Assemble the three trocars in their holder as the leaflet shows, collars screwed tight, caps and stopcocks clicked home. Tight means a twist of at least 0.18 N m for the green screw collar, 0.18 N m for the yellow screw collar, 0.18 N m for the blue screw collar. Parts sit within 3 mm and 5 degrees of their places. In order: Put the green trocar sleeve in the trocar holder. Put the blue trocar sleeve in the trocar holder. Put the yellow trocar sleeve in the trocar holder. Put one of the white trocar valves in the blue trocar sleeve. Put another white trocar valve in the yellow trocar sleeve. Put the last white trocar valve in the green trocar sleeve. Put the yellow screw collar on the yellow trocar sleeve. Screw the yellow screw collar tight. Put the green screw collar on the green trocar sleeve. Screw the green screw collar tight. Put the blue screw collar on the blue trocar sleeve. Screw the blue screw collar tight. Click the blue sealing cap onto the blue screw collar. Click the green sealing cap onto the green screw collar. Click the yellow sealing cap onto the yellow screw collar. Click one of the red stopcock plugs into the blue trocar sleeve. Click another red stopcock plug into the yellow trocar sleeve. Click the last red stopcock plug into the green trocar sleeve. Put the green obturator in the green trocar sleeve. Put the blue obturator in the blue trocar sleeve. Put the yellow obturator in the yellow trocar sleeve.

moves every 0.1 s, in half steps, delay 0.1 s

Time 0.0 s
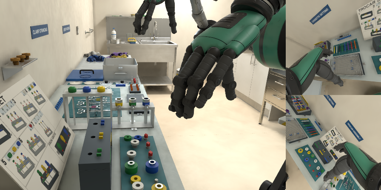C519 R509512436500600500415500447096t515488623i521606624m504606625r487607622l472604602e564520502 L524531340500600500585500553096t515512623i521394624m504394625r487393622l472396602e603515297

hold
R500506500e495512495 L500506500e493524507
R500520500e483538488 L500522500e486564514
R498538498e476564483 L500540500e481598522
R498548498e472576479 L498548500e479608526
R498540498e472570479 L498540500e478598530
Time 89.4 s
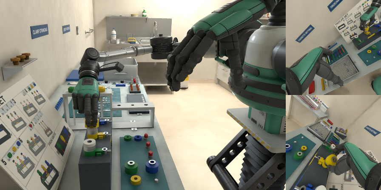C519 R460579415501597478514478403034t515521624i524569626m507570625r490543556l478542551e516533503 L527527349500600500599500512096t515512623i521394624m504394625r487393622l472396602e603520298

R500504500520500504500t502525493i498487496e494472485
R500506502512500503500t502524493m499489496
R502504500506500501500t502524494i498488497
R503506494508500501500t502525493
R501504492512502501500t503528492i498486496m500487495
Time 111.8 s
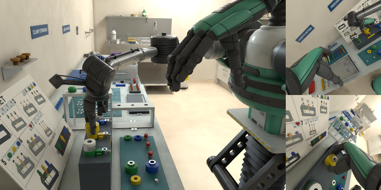C519 R460582415499600500464500593042t515518625i523575625m507575626r490541563l478539557e515529462 L527527349500600500599500512096t515512623i521394624m504394625r487393622l472396602e603520298

R502500502500388500500t500497500r500500502l501500502
R504500502500386500500e497482612
R504498500500386500500m499501500r500500502
R502500500500388500500l500500501
R500498500498388498500t501500499e517500591
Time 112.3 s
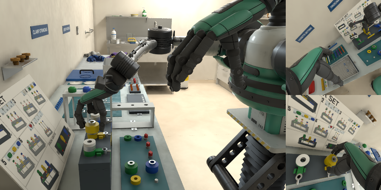C519 R460582415499600500403499525050t514514625i523579625m507579626r490540565l479539559e513524489 L527527349500600500599500512096t515512623i521394624m504394625r487393622l472396602e603520298

R500500502498390498500r500500501
R500498502498396500500
R500500500498402500500e512500536
R498498500498408500500
R496498500498412500500
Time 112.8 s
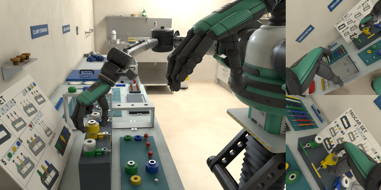C519 R461582415500600500423500437050t515514624i523579625m506579626r490540566l479539559e517525506 L527527349500600500599500512096t515512623i521394624m504394625r487393622l472396602e603520298

R498500500498412498500
R498500500498408498500
R500500500498410500500
R500500500498438502500
hold
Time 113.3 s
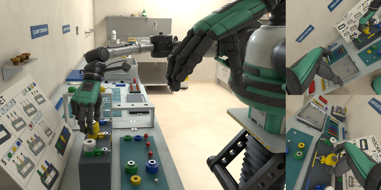C519 R460582415500600500490500401050t515514624i523579625m506579626r490540566l479539559e516532501 L527527349500600500599500512096t515512623i521394624m504394625r487393622l472396602e603520298

R500498500500494500500
hold
hold
hold
hold
R500502500
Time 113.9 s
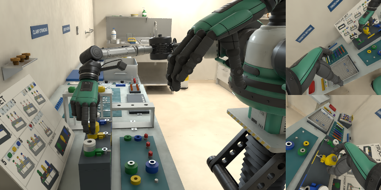C519 R460582415500600499502499400050t515514624i523579625m506579626r490540566l479539559e515533498 L527527349500600500599500512096t515512623i521394624m504394625r487393622l472396602e603520298

R502502500502500500500
hold
hold
hold
Rt500505500i500495500m500494499
R500498500500502500500
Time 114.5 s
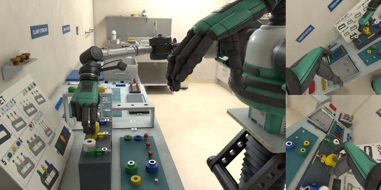C519 R460582415500600500502500400050t515514624i523579625m506579626r490540566l479539559e515533498 L527527349500600500599500512096t515512623i521394624m504394625r487393622l472396602e603520298

R500498500500504500500i501495500
R500500502500506500500t500504500i500497500m500497500
R500500502500518500500t500505500i500497500e504488519
R500500500500534500500t501520496i499490498m500490498r500500498l500500498
R500500500500558500500t503531490i498484496m500484495r500500497
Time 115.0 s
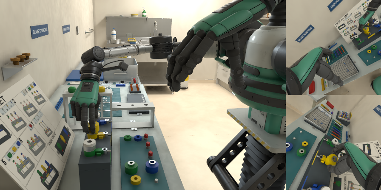C519 R460582415500600500492500400037t515521624i524573626m506573625r490540566l479539559e515533500 L527527349500600500599500512096t515512623i521394624m504394625r487393622l472396602e603520298

R500500502500576500500t502527491i499487496m500486495l501500497
R500500502500586502500t502523494i499487497m500487496r500500497
R500500500500588500500t501517496i499490498m499489497r500500497l501501497
R500500498498590500500t500512498i499492499m499491498
R500500500498596500500t500509498i499494499m499493498r500500497l500500498
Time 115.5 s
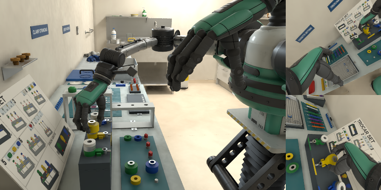C519 R460582415500600500432500427034t516523624i524571625m506573625r490540561l479540555e517525507 L527527349500600500599500512096t515512623i521394624m504394625r487393622l472396602e603520298

R500500500500602500500t500505499i499496499m500495499l500500498
R500500500500608500500t501504499i499498499m500496499r500501497
R498500498500610500500t501503500i499498500m500497500r499501499l500501499
R498500498500612500500t501505499l500501500e483500405
R500500498500612500500t501509499i500497500m500496499
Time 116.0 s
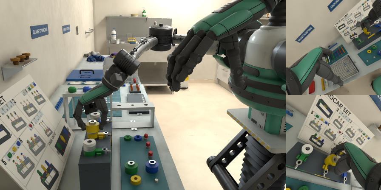C519 R460582415500600499400500509036t515520624i524571625m506572626r490541558l479540553e514523496 L527527349500600500599500512096t515512623i521394624m504394625r487393622l472396602e603520298

R500500500502612500500t501508499r500501499l500501500
R500502500500610498500t501506499e501518387
R500500500500610498500t501505499i499498500m500497499r500501500
R500500500500606498500t500504500i499499500m500498500r500500501l501499501
R502500498500572498500t501503500r500499502l501499502
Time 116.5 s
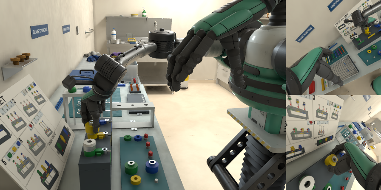C519 R460582415499600499451500587036t515520624i524571626m506572625r490542558l478541553e514526470 L527527349500600500599500512096t515512623i521394624m504394625r487393622l472396602e603520298

R502500498500530500500r500499503l501499502
R502500502i500499500m500498499r500499503l500499502
Rt501502500l500499502
R500500500500500500500r500500502
Rl500500502
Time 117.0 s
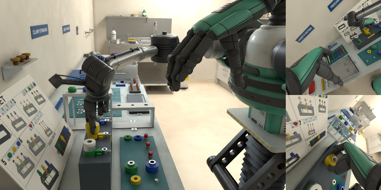C519 R460582415499600499472501596037t516520625i524571626m506572625r490541562l478539556e516528460 L527527349500600500599500512096t515512623i521394624m504394625r487393622l472396602e603520298

Rr500500502
Rt500501500m500499500r500500501
R500500500500498500500i500499500l500500499
R500500500500494500500t500499500i500501500m500501500r500500499
R500500500500482500500t500499500m500501500
R500500500500468500500t500498500i500502500m500502500
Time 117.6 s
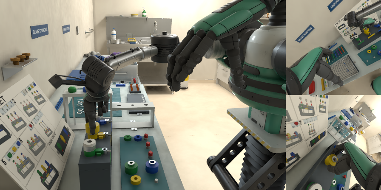C519 R460583415499600499470500595038t516520625i524572626m506573626r490541563l478539557e516528460 L527527349500600500599500512096t515512623i521394624m504394625r487393622l472396602e603520298

R500500502500438500500t500497500i500503500m500503500e486482569
R500498502500408500500t500495500i500506500m500505500
R502498502500390500500i500506500r500500502l501500502
R502498502500388500500t500498500e497480608
R502500502500388500500r500500502
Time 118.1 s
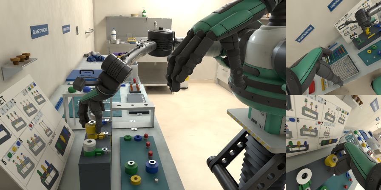C519 R460583415500600499421500561048t516515625i524578626m506578626r490541563l478539557e513525478 L527527349500600500599500512096t515512623i521394624m504394625r487393622l472396602e603520298

R502500500500388500500r500500502l500500502e512488600
R502498500498386500500i500500499
R500498500498388500500
R500500502498396500500e517502558
R498500502498404500500
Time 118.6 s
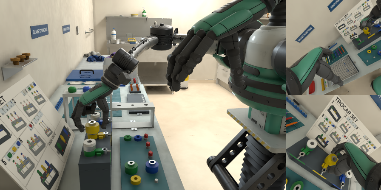C519 R460583415500600500406500467050t516514625i524579625m506579626r490541566l478539560e516523502 L527527349500600500599500512096t515512623i521394624m504394625r487393622l472396602e603520298

R496496502498410500500
R498500500498412498500
R496498500498412500500
R498500500498408500500
R498500500500404500500
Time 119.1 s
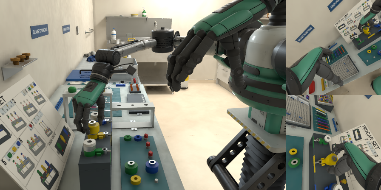C519 R460582415500600500458500409050t516514625i524579625m506579626r490541566l478539560e517528506 L527527349500600500599500512096t515512623i521394624m504394625r487393622l472396602e604520298

R500500500500422500500
R502498498498458500500
hold
R502500500
hold
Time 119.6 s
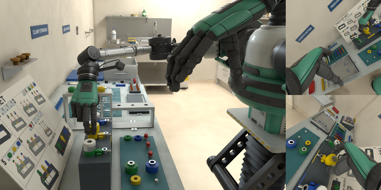C519 R460582415500600499509499400050t516514625i524579625m506579626r490541566l478539560e515533497 L526527349500600500599500512096t515512623i521394624m504394625r487393622l472396602e603520298

Rt499505500i500495501m500494500
R498500500
R498500500502502500500t500506499i500495500m500494499
R500498500502504500500t500505499i500497499
R502498500500512500500t501518496i499491498m500491497r500500498l500500498
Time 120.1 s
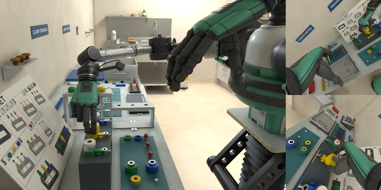C519 R460583415500600500508500400040t515519625i524575626m506574626r490541566l478539560e515533496 L527527349500600500599500512096t515512623i521394624m504394625r487393622l472396602e603520298

R502498502498526500500t502528492i499486497m500486496r500500497l501500497
R500500502500546502500t502523494i499489498m500488496
R500498500500570500500t503521495i499489498r500500497l501501497e511474546
R500498500500584500500t503517496i499491498m499490497r500500497
R502498500500590500500t503515497i499492499m499491498l500500498
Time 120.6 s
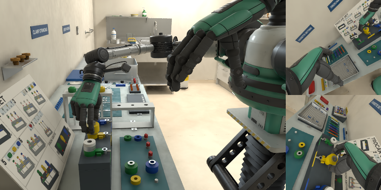C519 R460583415500600500477500403034t514523624i524572625m507572625r490540563l479540557e516531503 L527527349500600500599500512096t515512623i521394624m504394625r487393622l472396602e603520298

R502500500500590500500t503512497i499494499m499493498r500500497l500500498
R500500500498592500500t502508499i499496500m500495499l500500498
R500500500500596500500t501505499i499497499m500496499r500501497l500501498
R500498498500604500500t500503500i499497500m500497500
R498500498500610500500i499498500r499501499
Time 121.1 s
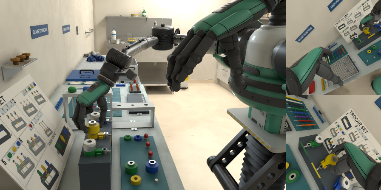C519 R460583415500600499415500448036t516522624i524573625m506572625r490541559l479540553e517523505 L527527349500600500599500512096t515512623i521394624m504394625r487393622l472396602e603520298

R498500498500614500500t501505499i500497500m500497499
R498500498502614500500t501505499i500498499r500501501l500500501e484500401
R498500498502616500500t501504499i500499499m500499499r500500501
R498498498502616500500r500500502l501499502
R500498500500616498500t502508499i500498500m500497499e506518386
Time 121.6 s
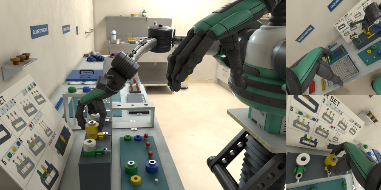C519 R460583415499600499409500542037t514520624i524572625m506571625r490542559l478541553e513524485 L527527349500600500599500512096t515512623i521394624m504394625r487393622l472396602e603520298

R502500500500616498500t503514498i499495500m500494499r500501500l501500500
R502500500500602498500t503520496i499492499m500491498r500501498l500501499
R504502500500562498500l500501498
Rt502513498i499493499m500493498r500501497l500501498
R502502500t502508498i499495499m499495498l500501498
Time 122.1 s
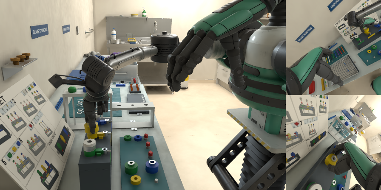C519 R460582415499600499473500596035t515522624i524572625m507571625r490542559l479541553e516528460 L527527349500600500599500512096t515512623i521394624m504394625r487393622l472396602e603520298

Rt502506499i500497499m499496499
Rt501504499i500498499m500497499
Rt501504500i500499500m500499500r500499501l500499501
R500500498r500499502l501499502
Rt501507499i499497500m500497499
